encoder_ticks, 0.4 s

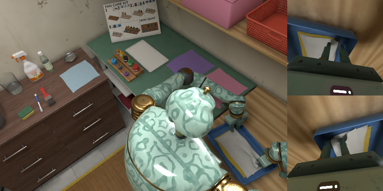R joints 83 50 -100 111 -128 77 -35, 436 -200 37, 3 14 -99, -97 22 0, 28. L joints 87 16 -102 84 -117 78 -56, 485 17 37, -3 -16 -99, 97 -22 0, 28. Torso joints 301. Base. Camera -168 -293 1237, 27 56 -79, 79 -59 -14
2994,2621,905,3313,596,2922,1649,28,3034,2228,883,3003,717,2930,1414,28,301,0,0,2048

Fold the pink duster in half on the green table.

3042,2640,920,3358,618,2975,1642,32,3081,2245,895,3052,734,2968,1423,32,301,0,0,2048
